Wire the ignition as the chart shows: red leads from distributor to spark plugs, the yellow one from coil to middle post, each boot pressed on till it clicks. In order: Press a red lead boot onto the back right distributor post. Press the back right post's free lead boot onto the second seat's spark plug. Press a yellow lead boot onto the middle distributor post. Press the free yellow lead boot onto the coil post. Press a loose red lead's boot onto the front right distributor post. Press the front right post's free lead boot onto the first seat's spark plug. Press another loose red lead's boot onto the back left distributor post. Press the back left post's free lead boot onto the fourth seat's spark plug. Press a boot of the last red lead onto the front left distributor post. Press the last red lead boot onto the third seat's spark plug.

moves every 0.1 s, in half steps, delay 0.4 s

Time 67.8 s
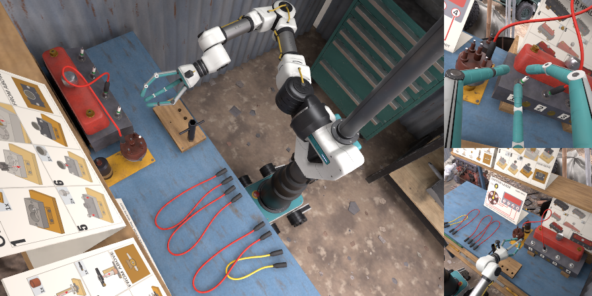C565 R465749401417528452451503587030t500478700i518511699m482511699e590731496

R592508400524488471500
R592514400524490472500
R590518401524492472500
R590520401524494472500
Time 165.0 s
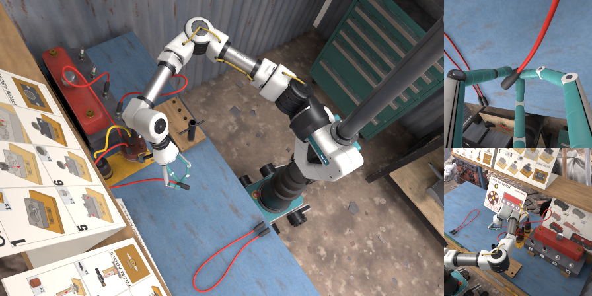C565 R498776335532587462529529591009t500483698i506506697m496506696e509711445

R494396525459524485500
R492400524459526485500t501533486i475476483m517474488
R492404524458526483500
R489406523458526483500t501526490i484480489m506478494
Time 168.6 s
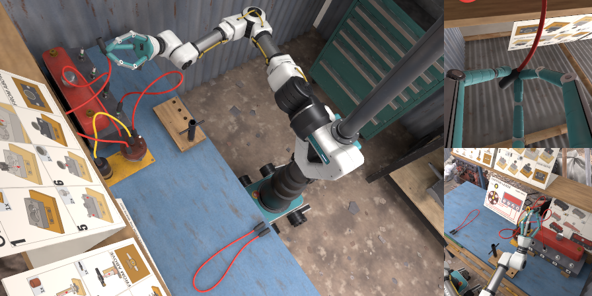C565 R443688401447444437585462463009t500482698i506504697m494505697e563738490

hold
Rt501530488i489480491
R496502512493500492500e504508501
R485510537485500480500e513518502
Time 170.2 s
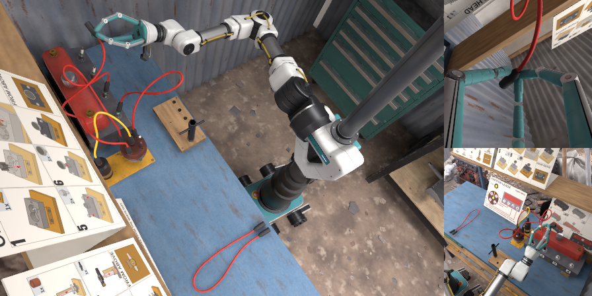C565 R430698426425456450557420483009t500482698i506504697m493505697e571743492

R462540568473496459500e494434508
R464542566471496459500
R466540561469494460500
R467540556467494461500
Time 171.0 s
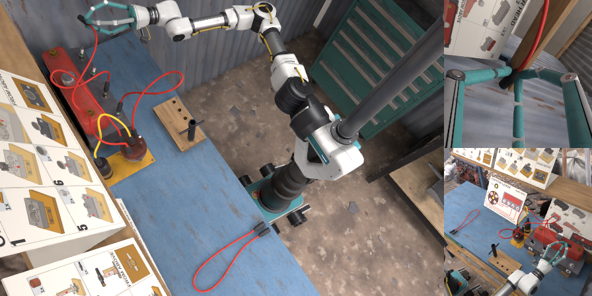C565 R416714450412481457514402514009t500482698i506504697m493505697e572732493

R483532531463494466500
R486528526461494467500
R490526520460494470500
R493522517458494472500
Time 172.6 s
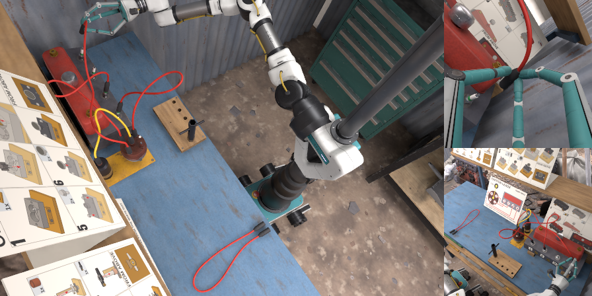C565 R405737466415503447450463578009t500482698i506504697m494505697e556714488

R496528495481498488500
hold
R504502499
Rt501532487i486478489m506480494
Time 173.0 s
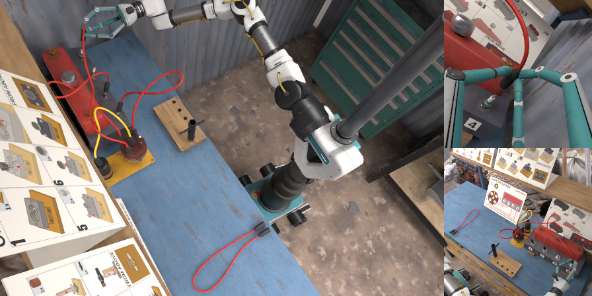C565 R403745466417502444444490582009t500482698i506504697m494505697e551718486

Rt501535485i482476486m510478492
Rt501536484i479474484m513476490
Rt501536484
Rt501536484i480473484m512476490
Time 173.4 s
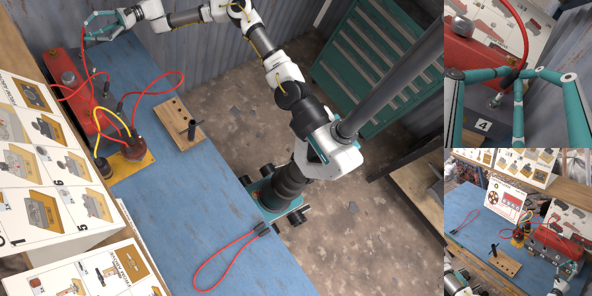C565 R402749465418502443443500582009t500482698i506504697m494505697e549721485

Rt501536485m511476491
R505494496
Rt501536484i481473485m510476491
hold
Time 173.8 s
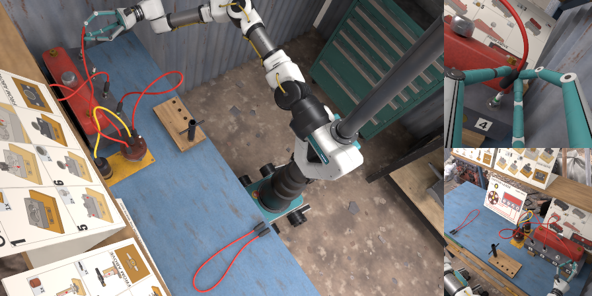C565 R402749465418502443443500582008t500482698i505504696m494505697e549721485

hold
R504496499t501536484i482473485m509476492
R502500499505500502500
R499506498513500506500
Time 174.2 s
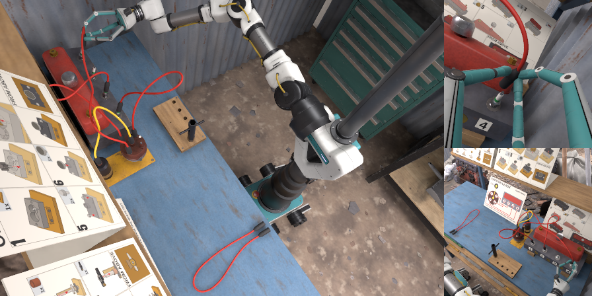C565 R402749465418502443443500582008t500482698i505504696m494504697e549720485

R497510499518500509500
R496512499518500509500
R497512497
R499510496
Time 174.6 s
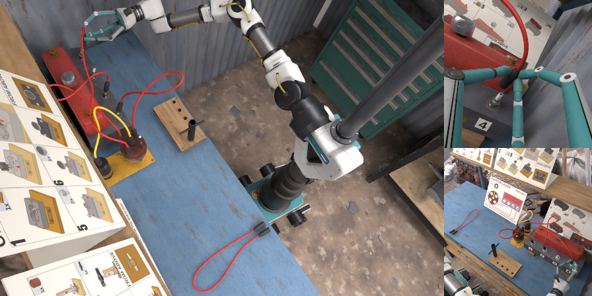C565 R402749465418502443443498582008t500481698i505504696m494504697e549720485

R501510496503500501500
R501510496
R501510496
R501510496
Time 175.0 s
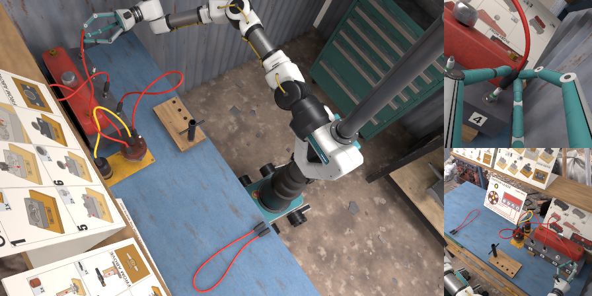C565 R401751465418504443443489582008t500481698i505504696m493504697e548722484

hold
hold
Rt501537484
hold
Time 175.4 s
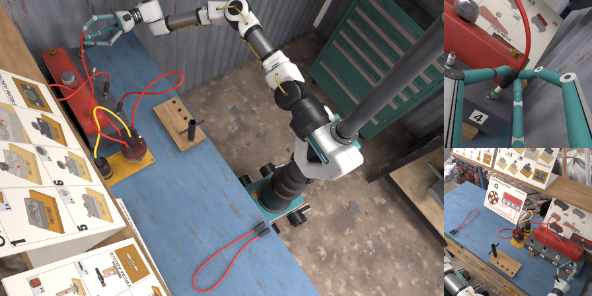C565 R400754465418504443443488581008t500481698i505504696m493504697e547723484

hold
R503502497t501534486i485476488m506479494
R501508496t501527490i491481492m503483496
R498512494t501529489i489480491m505482495
R498514494t501532487i486478489m509480493
R498516494t501537484i482475486m512478491
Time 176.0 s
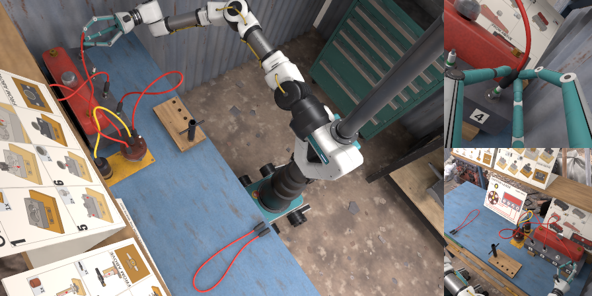C565 R400755465418504443443488581009t500481698i505504696m493504697e546724484

R498520494t501536484i480474485m513477490
R496522495t501536484i481474485
R496520495t501536484
R495524493t501537484m511477491
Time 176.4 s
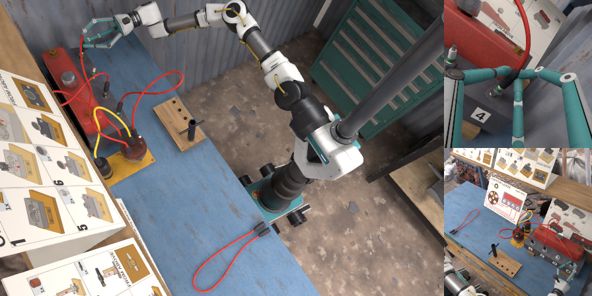C565 R399757464418504443443488581009t500481698i505504696m494504697e545725483

R493528492
R494528494t501537484i481473485m509476492
hold
Rt500534487i470483482m530481482
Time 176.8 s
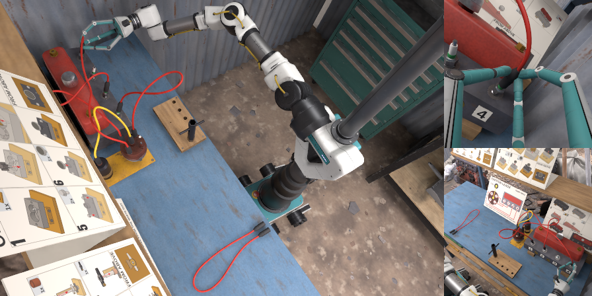C565 R398759464418503443443488581008t500481698i505504696m494504697e544728482

R495524493
hold
hold
hold
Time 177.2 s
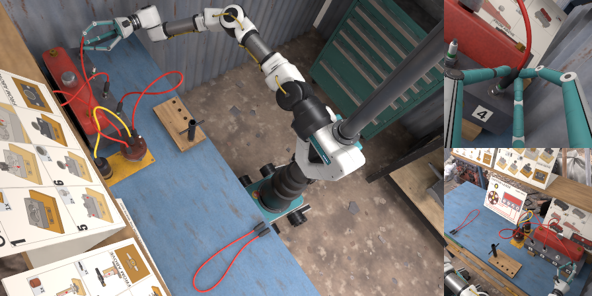C565 R398760464418502443443488582008t500481698i506503696m496504697e542730481

R497512497
R501502497
R502496499
R504492501
R504490501
R506488500
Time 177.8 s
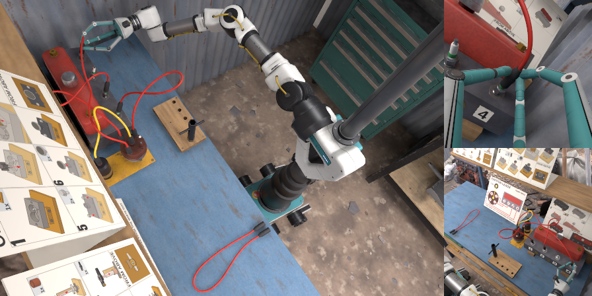C565 R398760464418503443443488581008t500482698i506505696m498505696e542730481

hold
hold
hold
R505488502t500525491i478485488m523484487
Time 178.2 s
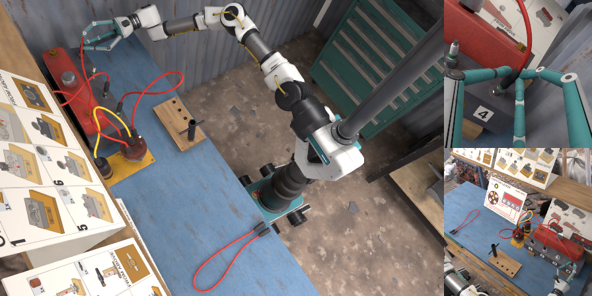C565 R398760464418504443443488581008t500482698i505505696m497505696e543728482

Rt500509498i493495497m508494497
R503490503t500499500i501500500m500501500
R506490504t500499500i501501500m499501500
R511490507t500499500i502501500
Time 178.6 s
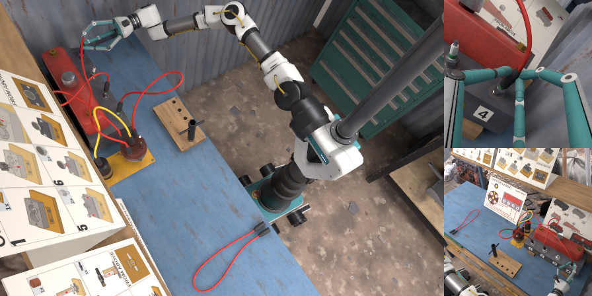C565 R398760464418505443443488581008t500482698i505505696m497506696e544727483

R521492512t500500499i502501500m499501500
R535496522t500500499m499501500
R548496528i501501500
R553494530t500499500i506503501m492503501
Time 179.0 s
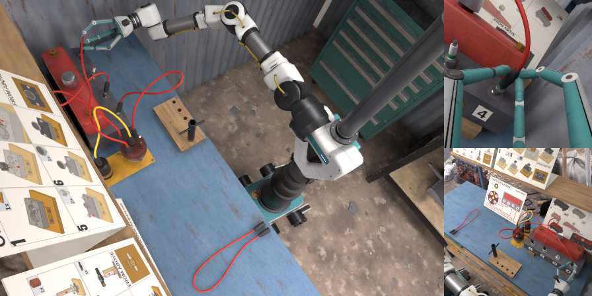C565 R398759464418504443443488581012t500479699i506506696m495506697e544727483

R550492527t500500501i508504502m490503502
R536494517i508503502m491503502
Rt500501501m495502501
R509498501i503501501m497501501
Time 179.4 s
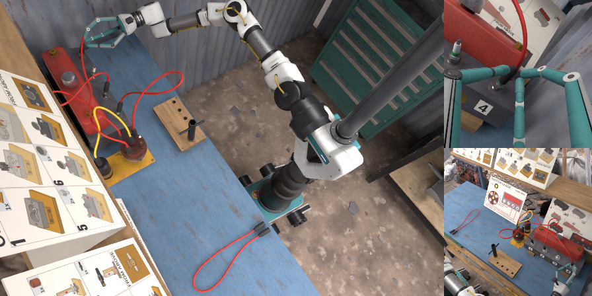C565 R402759468418504444443488582015t500478698i508507697m494507697e547723484

hold
hold
hold
R517458500512502509500e515492507
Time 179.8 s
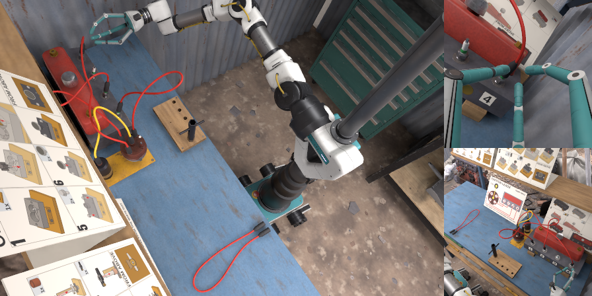C565 R408758471418504443443488582027t500478699i516510699m484510699e551718486

R529416505526504519500
R548362511545506531500
R560330509561508540500
R566318500573512551500
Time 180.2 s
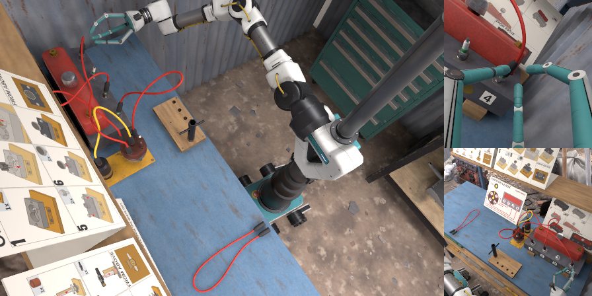C565 R408758472418504443443488582030t500479699i518511699m482511700e551718486

R566322488582514558500
R566344470585514566500e602502524
R562368453586514569500e590544526
R562392434580514571500e574570525
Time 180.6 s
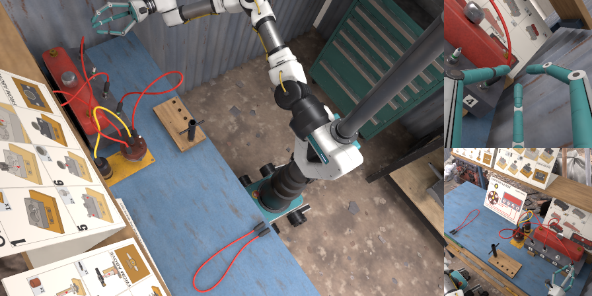C565 R414740473415504447449463578030t500479699i518511699m482511700e562708489

R561406419574514572500e555580519
R561418407567514570500e541582513
R560426400560512568500e527584510
R562430393556512569500e513592506
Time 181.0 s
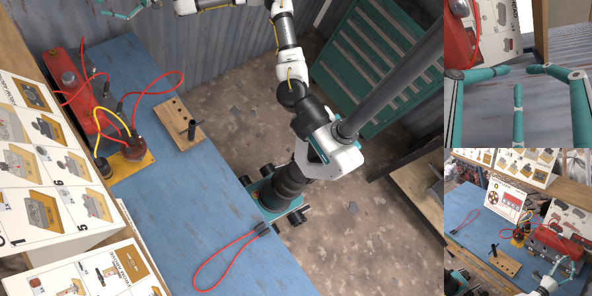C565 R424713470411496454477418552030t500479699i518511699m482511700e580705493

R569428376558510575500e496596501
R577424358561510584500e480580497
R585422343563508590500e473552497
R588426335564508592500
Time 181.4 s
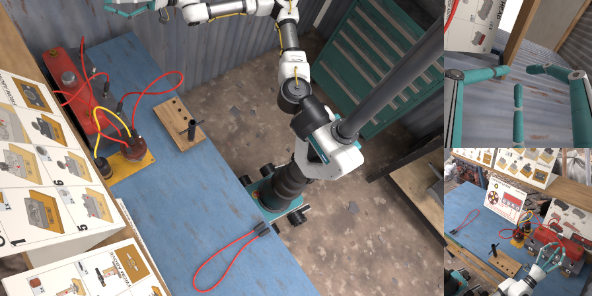C565 R433698457413478456516403516030t500479699i518511699m482511700e589719496

R594434333562504591500
R598442332563500590500
R602458333564494586500
R607472333565490583500
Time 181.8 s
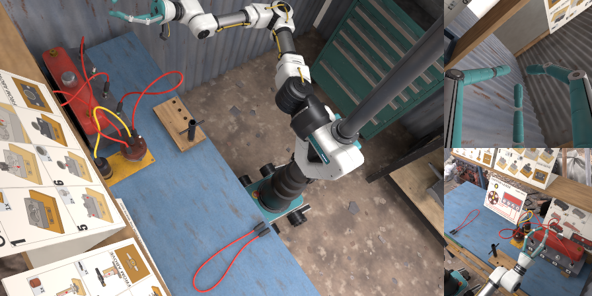C565 R446685435426457449558420484030t500479699i518511699m482511700e588734496

R611490338568484580500
R615508343571478577500
R617530351575472573500e445452489
R617552357578464570500e433460485
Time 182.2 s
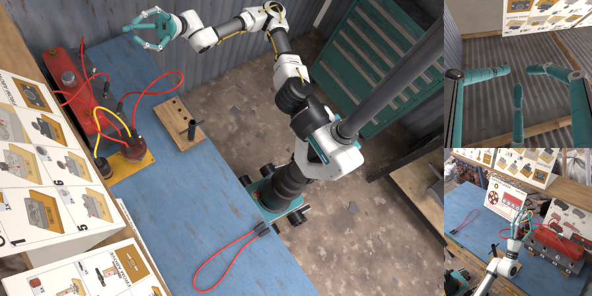C565 R463674406450446432587468462030t500479699i518511699m482511700e580733495

R616574366580458565500
R612594374581450561500
R609606381579444557500
R608610386576440554500
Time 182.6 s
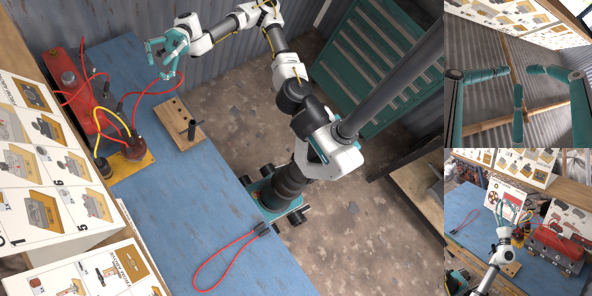C565 R483675379480462410592524469030t500479699i518511699m482511700e572725494

R609610388571436551500
R612608384567432551500e308526358
R615604381564430550500
R622602377561428548500
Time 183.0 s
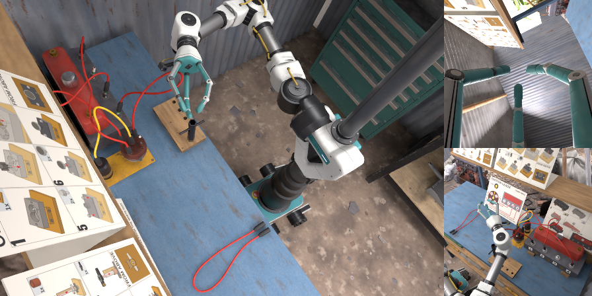C565 R505692356512504401579561512030t500479699i518511699m482511700e555721488

R627602373561426548500
R633604371559426547500e375448245
R633608373557426548500e410432226
R635614376556428546500e449422223
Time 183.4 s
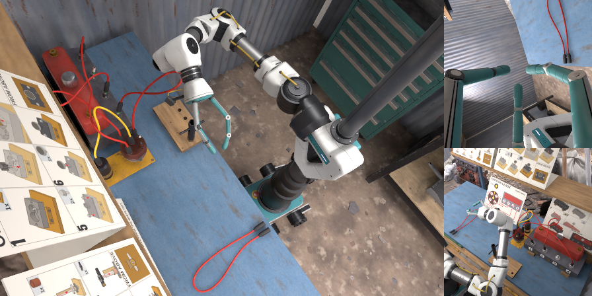C565 R525713339540546421545565561030t500479699i518511699m482511700e524725466

R629626385551432543500e485436228
R619642397547438538500e515462240
R601662414539448533500e531498279
R582670433530460525500
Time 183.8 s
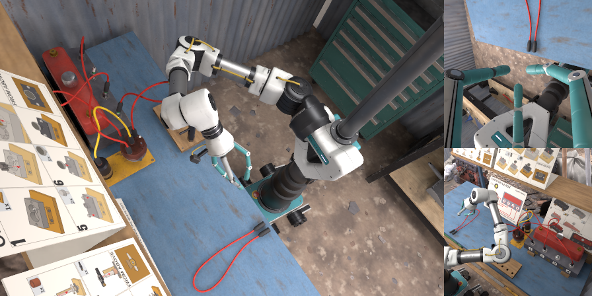C565 R546733320549579462497544590030t500479699i518511699m482511700e500718424

R558648454519472519500
R539612473510482511500
R521566488
hold
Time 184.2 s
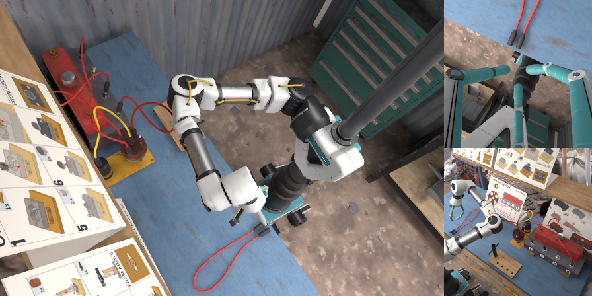C565 R565757305536593504457513589030t500479699i518511699m482511700e500710379

hold
R504502499
hold
hold
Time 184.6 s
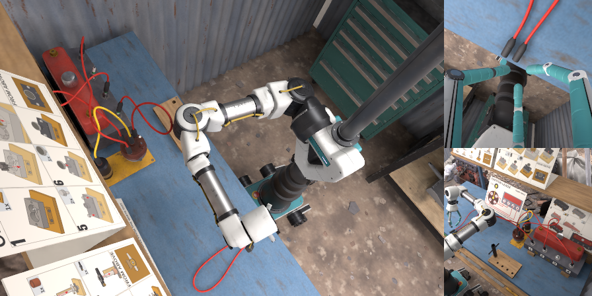C565 R572778300527595517445500583030t500479699i518511699m482511700e505716362

hold
hold
R502500499
hold
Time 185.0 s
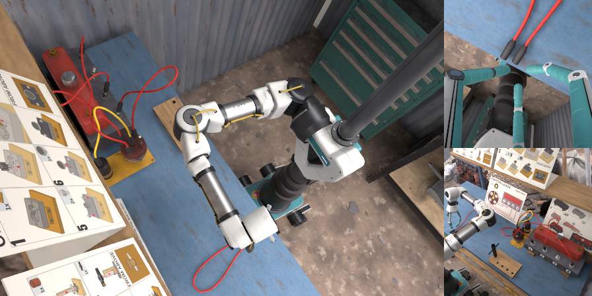C565 R572780300526595517444501583030t500479699i518511699m482511700e505717362

hold
hold
hold
hold
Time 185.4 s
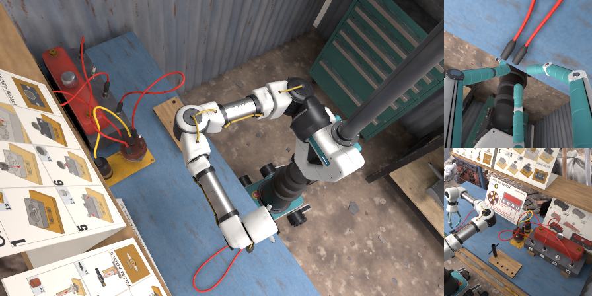C565 R572780300526595517445501583030t500479699i518511699m482511700e505717362

hold
hold
hold
R500518500499500496500t500498500i502501500m498501500
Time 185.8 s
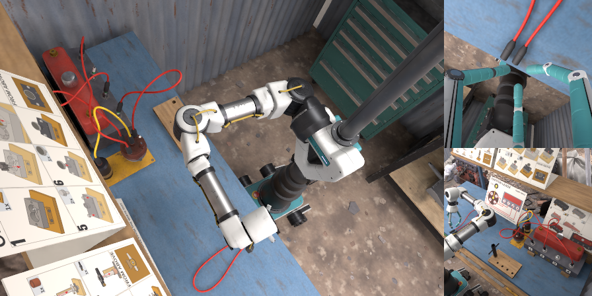C565 R572780300526595517445501583030t500479699i518511699m482511700e505717362

R497540503499498490500
R493562505497498484500
R493576505495498480500
R495582504494498483500
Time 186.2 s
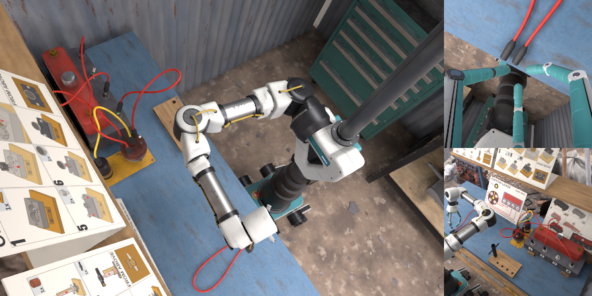C565 R572780300526595517445501583030t500479699i518511699m482511700e505717362

R499582503495500487500
R500566500
R502546499499500496500
R502524499
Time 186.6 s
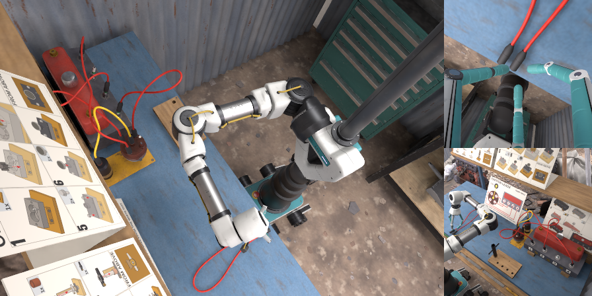C565 R571788300533593516444506583034t500477699i520512699m480512700e503725366

Ri504501502
Ri506502504
Ri508502505
Ri510503505
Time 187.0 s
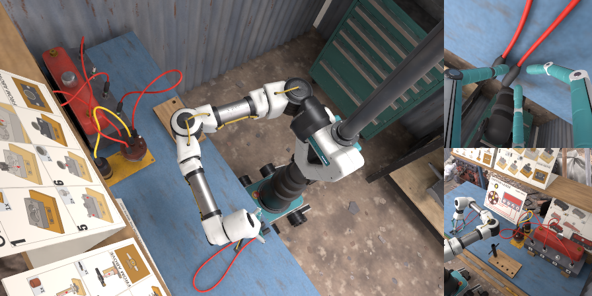C565 R571799301539591514444511582033t500477699i519512699m480512700e502734369

Ri512504505
Rt500499501i503500504m504497500
Rt500499500i502499503
Ri501499503m504497500
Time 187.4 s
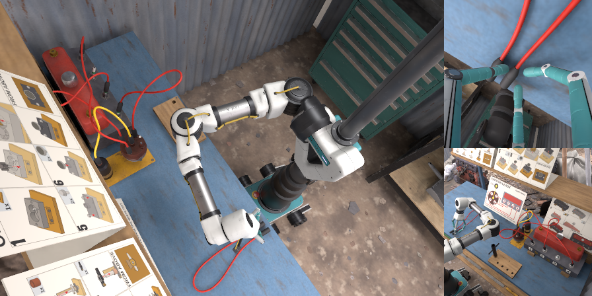C565 R570800300539591513444511582029t500476699i513509697m480512700e502735369

Ri501499503m505497500
Ri501499503
Ri501499503m505497500
Ri500499502m505497500
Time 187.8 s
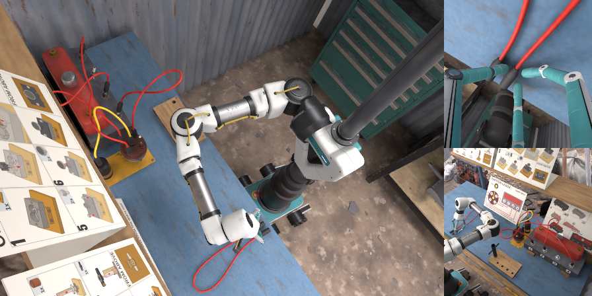C565 R570801300539591513444511582025t500476700i511508697m483510700e502735369

Ri500499502m505497500
Ri504501502m505497500
Rm505497500
Rm505497499
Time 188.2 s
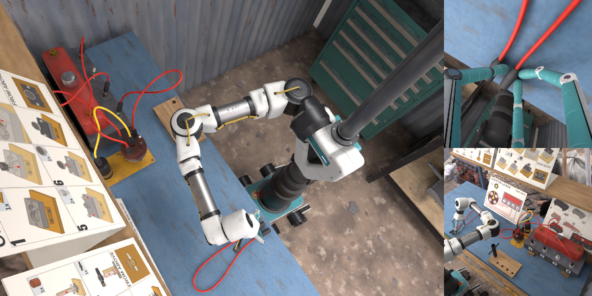C565 R571801300539591514444511582016t500476699i505504698m489506700e502735369

Rt500506498i495496498m509495496
Rt500519494i480488490m522487488
Rt500530489i467480480m535480478
R503486501501500502500t500531488i465479478m538478475
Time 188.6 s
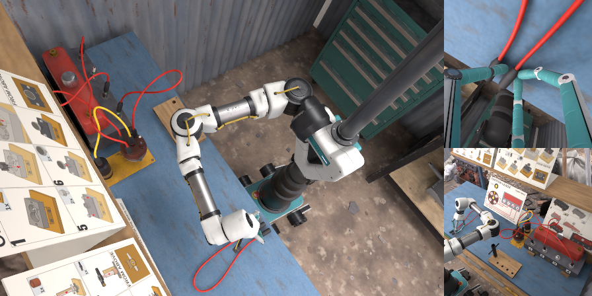C565 R571801301539591514444512582012t500475699i505504698m493504700e502735369

R499462503499502504500t500527490i469482482m534480479
R494430506501504510500t500520494i477486488m527484485
R485400512503506516500e496418501
R477380519506508523500
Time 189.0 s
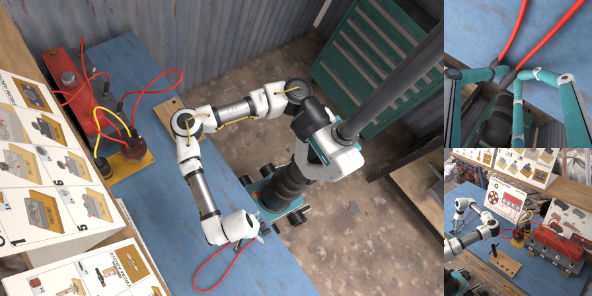C565 R571801301539591514444511582007t500478698i503502697m495503699e502735369

R470372523508510529500
R463372528508514535500t500523492i473483485m531482482
R456378532508516542500t500527491i469481482m534480479
R453382536509516544500t500530489i466479479m538478476
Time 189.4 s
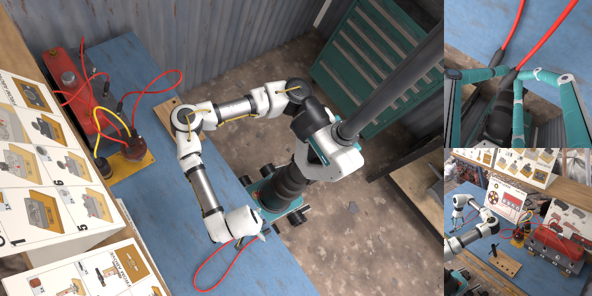C565 R569790302534593514446507584007t500479698i503503697m495503699e502728370

R449388537508516546500e528376520
R447396538508516546500e537364532
R444402539506518547500e549354542
R441412542503518545500t500526491i470481482m534480479e556358552
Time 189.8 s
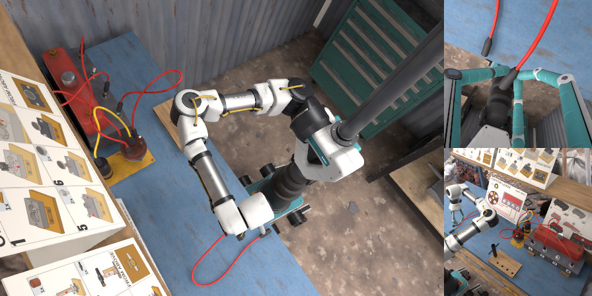C565 R562772306518597515451496587007t500479698i502503697m496503699e503709370

R436424546501518546500t500520494i477486488m527484485e562366563
R429440550501516546500e554394564
R424454554499516547500e544420565
R414468558497516546500e545430569
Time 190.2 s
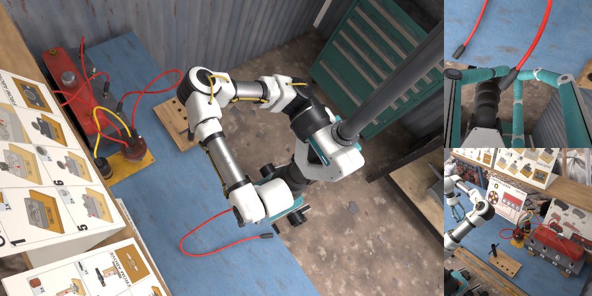C565 R550753313492598519465480591007t500479697i502502697m496503699e509687375

R409480560495516546500e537442570
R405488563493514547500e528460568
R404494565493514547500t500523492i473483485m531482482e514478565
R402500566491512548500t500522493i475484486m529483483e508490565
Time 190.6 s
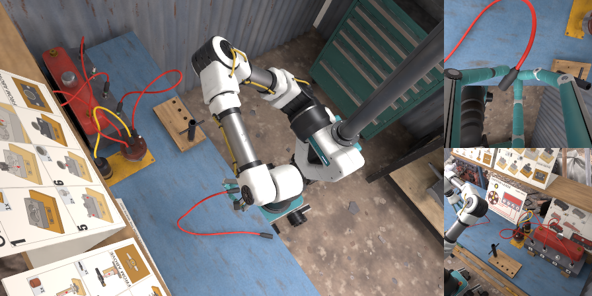C565 R536743322469593520480473594007t500479698i503503697m496503699e518668385

R400502567491512546500t500523493i473483485m530482482e504496564
R402502566489510546500t500526491i469481482m534480479
R400502567489510546500t500523492i473483485m530482482
R399504567487510547500t500526491i469481482m534480479
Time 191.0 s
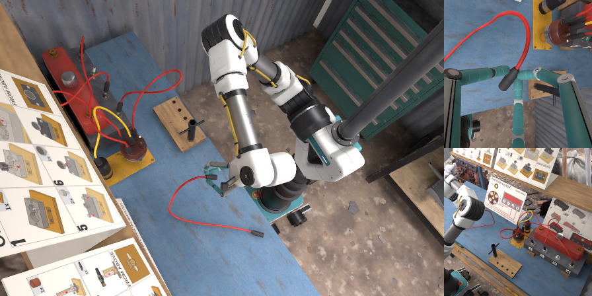C565 R520741331450584520494473596007t500479698i503502697m496503699e523660396

R397504568487508547500t500530489i466479479m537478476
R395506569484508546500
R395508569484506544500t500529489
R395520569487504541500
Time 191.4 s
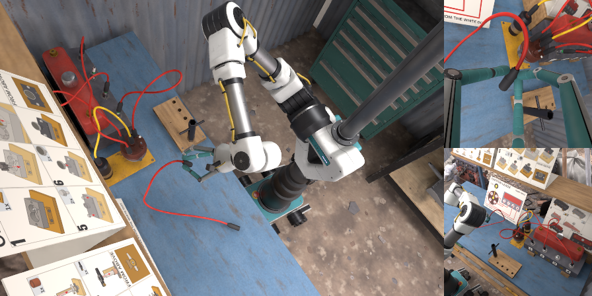C565 R499741344429568519508480598007t500479698i503502697m496503699e523659406

R397534568489504536500
R410542559490502527500
R434540542494502519500
R462530524
